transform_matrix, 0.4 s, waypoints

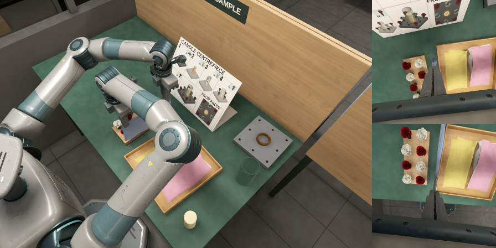R 444 90 229, 0 0 -100, -8 -100 0, 2. L 652 76 230, -1 0 -100, -7 -100 0, 2. Base. Camera 254 -477 1078, 37 39 -84, 74 -68 1
right matrix: 0.997 -0.081 -0.001 0.444 -0.081 -0.997 0.002 0.090 -0.002 -0.002 -1.000 0.229; gripper: 0.002
left matrix: 0.997 -0.071 -0.007 0.652 -0.071 -0.997 0.004 0.076 -0.007 -0.003 -1.000 0.230; gripper: 0.002
base: 0.000 0.000 0.000

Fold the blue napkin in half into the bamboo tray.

right matrix: 0.997 -0.082 -0.002 0.445 -0.082 -0.997 -0.003 0.093 -0.002 0.003 -1.000 0.229; gripper: 0.000
left matrix: 0.997 -0.071 -0.007 0.652 -0.071 -0.997 0.000 0.078 -0.007 0.001 -1.000 0.230; gripper: 0.000
base: 0.000 0.001 0.000
